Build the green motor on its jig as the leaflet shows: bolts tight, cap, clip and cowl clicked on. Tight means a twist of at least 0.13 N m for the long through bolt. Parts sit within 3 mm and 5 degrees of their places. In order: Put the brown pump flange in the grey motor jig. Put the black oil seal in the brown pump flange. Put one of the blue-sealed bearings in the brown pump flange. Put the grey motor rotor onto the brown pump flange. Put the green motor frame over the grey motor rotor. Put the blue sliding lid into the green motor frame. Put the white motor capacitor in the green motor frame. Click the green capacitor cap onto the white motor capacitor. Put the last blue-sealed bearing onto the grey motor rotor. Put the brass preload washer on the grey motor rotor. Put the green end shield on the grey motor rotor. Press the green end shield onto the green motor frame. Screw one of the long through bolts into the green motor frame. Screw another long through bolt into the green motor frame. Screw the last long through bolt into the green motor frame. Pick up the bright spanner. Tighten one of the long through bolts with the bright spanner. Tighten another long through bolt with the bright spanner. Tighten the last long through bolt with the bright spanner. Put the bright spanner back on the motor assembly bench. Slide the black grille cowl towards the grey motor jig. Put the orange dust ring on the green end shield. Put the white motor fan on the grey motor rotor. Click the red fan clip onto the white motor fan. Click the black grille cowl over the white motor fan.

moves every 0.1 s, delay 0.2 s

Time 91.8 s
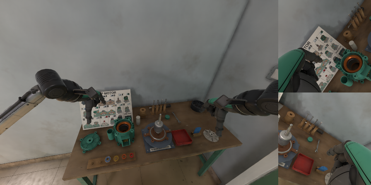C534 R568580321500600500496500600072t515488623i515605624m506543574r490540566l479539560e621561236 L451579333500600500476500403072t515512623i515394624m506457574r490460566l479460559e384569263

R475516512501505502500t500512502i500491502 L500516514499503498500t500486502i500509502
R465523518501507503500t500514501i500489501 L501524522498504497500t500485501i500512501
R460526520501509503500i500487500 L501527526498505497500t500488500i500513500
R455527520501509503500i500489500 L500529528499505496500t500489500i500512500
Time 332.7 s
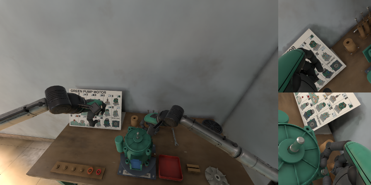C534 R511619334500600500437500578002t510534606i527558608m507545571r490541563l479540557e595580266 L451592331500600500475500403021t517478606i517428607m507457574r490460566l479461560e376554257

Rt508508497
hold
hold
Rt507507496
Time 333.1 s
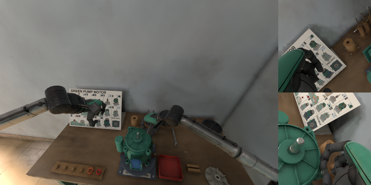C534 R511619334499600500437500578000t512538606i525554608m507545571r490541563l479540557e595580266 L451592331500600500475500403021t517478606i517428607m507457574r490460566l479461560e376554257

Rt507508495
Rt508508494i495491494
hold
Rt508509494i497491495
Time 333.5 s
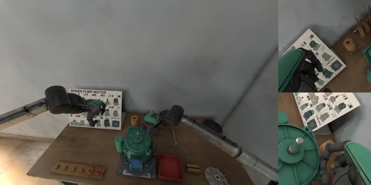C534 R511619334499600500437499578000t514537606i523555608m507545571r490541563l479540557e595580266 L451592331500600500475500403021t517478606i517428607m507457574r490460566l479461560e376554257

hold
Rt503499500i500501500
Rt502498499i499504500
Rt501497499i499505500
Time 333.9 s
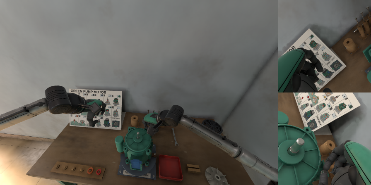C534 R511619334499600500437499578000t519535606i519557608m507545571r490541563l479540557e595580266 L451592331500600500475500403021t517478606i517428607m507457574r490460566l479461560e376554257

Rt498497499i501504500
Rt494499500i505501500
Rt491501501i509498500
Rt491502501i509496500
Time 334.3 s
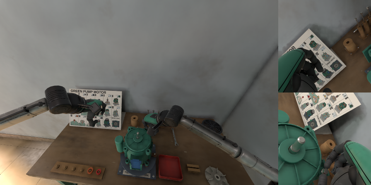C534 R511619334500600500437500578006t517533605i520562608m507545571r490541563l479540557e595580266 L451592331500600500475500403021t517478606i517428607m507457574r490460566l479461560e376554257

Rt495503500i504495500
Rt502507498i498493498
Rt506511497i494489496
Rt507511496i494489495
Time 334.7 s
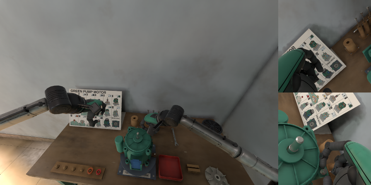C534 R511619334499600500437500578000t510536605i527556608m507545571r490541563l479540557e595580266 L451592331500600500475500403021t517478606i517428607m507457574r490460566l479461560e376554257

Rt507507497i495491496
Ri495492495
Rt508507496
Rt508508495i498492495
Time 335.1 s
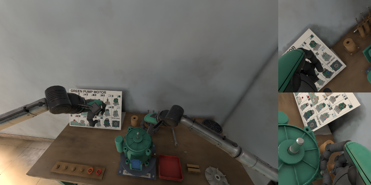C534 R511619334499600500437499578000t512537607i523555608m507545571r490541563l479540557e595580266 L451592331500600500475500403021t517478606i517428607m507457574r490460566l479461560e376554257

Rt507509494
Rt507510494
Ri499490494
Rt506510494
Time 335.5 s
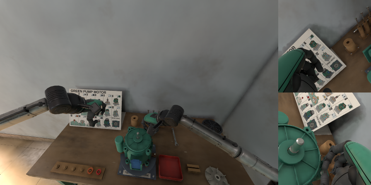C534 R511619334499600500437499578000t516536607i521556608m507545571r490541563l479540557e595580266 L451592331500600500475500403021t517478606i517428607m507457574r490460566l479461560e376554257

hold
Rt502498499i500503500
Rt502496499i499505500
Rt500497499i500505500
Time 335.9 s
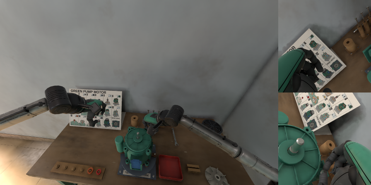C534 R511619334499600500437499578000t519536607i518556608m507545571r490541563l479540557e595580266 L451592331500600500475500403021t517478606i517428607m507457574r490460566l479461560e376554257

Rt496498500i503503500
Rt492500500i508500500
Rt490501500i509497500
Rt493502500i506496500
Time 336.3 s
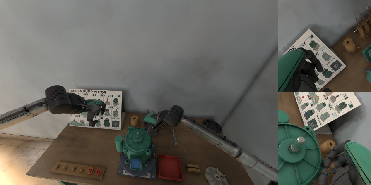C534 R511619334500600500437500578005t516533606i522561608m507545571r490541563l479540557e595580266 L451592331500600500475500403021t517478606i517428607m507457574r490460566l479461560e376554257

Rt499505500i500493499
Rt505510498i496490497
Rt507512496i494489495
Rt507507497
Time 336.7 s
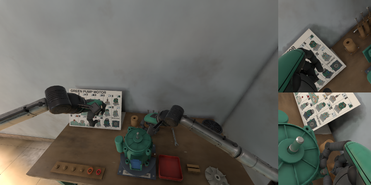C534 R511619334499600500437500578000t510536606i527556608m507545571r490541563l479540557e595580266 L451592331500600500475500403021t517478606i517428607m507457574r490460566l479461560e376554257

hold
Rt507507496
Rt507508495
Rt508508495
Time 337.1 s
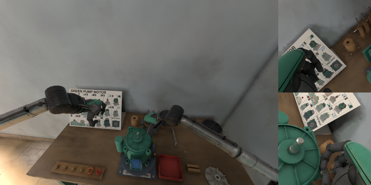C534 R511619334499600500437499578000t513538606i525555608m507545571r490541563l479540557e595580266 L451592331500600500475500403021t517478606i517428607m507457574r490460566l479461560e376554257

hold
Rt508509494i496491494
hold
hold
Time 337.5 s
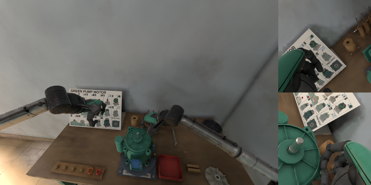C534 R511619334499600500437499578000t515537607i524555608m507545571r490541563l479540557e595580266 L451592331500600500475500403021t517478606i517428607m507457574r490460566l479461560e376554257

Rt503498500i498501500
Rt503497499i498504500
Rt503496499i499505500
Rt498498499i501504500
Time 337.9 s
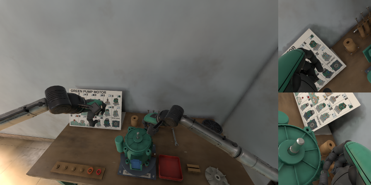C534 R511619334499600500437500578002t519534606i519558608m507545571r490541563l479540557e595580266 L451592331500600500475500403021t517478606i517428607m507457574r490460566l479461560e376554257

Rt493499500i506501500
Rt490501501i509498500
Rt491502501i508496500
Rt496504500i503495499
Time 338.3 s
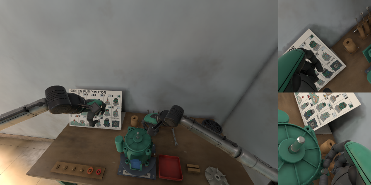C534 R511619334500600500437500578006t515533606i522561608m507545571r490541563l479540557e595580266 L451592331500600500475500403021t517478606i517428607m507457574r490460566l479461560e376554257

Rt503508498i497492498
Rt507511496i494489495
Rt508508497i494490496
hold
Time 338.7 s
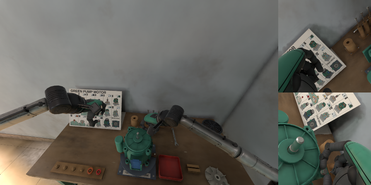C534 R511619334499600500437500578000t511538606i526555607m507545571r490541563l479540557e595580266 L451592331500600500475500403021t517478606i517428607m507457574r490460566l479461560e376554257

Rt507507496i497492496
Rt507509495
hold
Rt506509494i498491494
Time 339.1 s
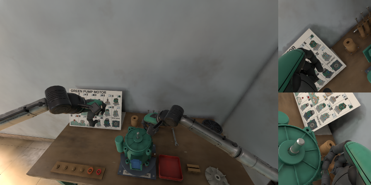C534 R511619334499600500437499578000t514537607i522556609m507545571r490541563l479540557e595580266 L451592331500600500475500403021t517478606i517428607m507457574r490460566l479461560e376554257

Rt506510494i498490494
hold
Rt505511494i502490495
Rt503499499i500500499
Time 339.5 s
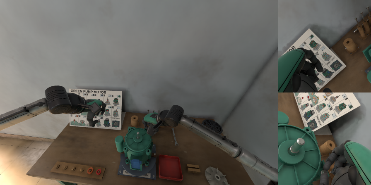C534 R511619334499600500437499578000t517536607i518557608m507545571r490541563l479540557e595580266 L451592331500600500475500403021t517478606i517428607m507457574r490460566l479461560e376554257

Rt503498499i500503500
Rt503496499i500505500
Rt500497499
Rt495499500i504502500
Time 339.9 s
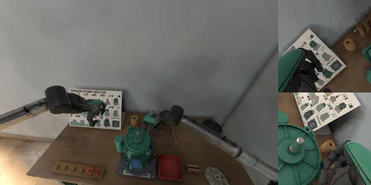C534 R511619334499600500437500578002t520534606i518559608m507545571r490541563l479540557e595580266 L451592331500600500475500403021t517478606i517428607m507457574r490460566l479461560e376554257

Rt491501500i508499500
Rt490502501i509497500
R500500500t494502500i505495499
Rt500506499i499493498
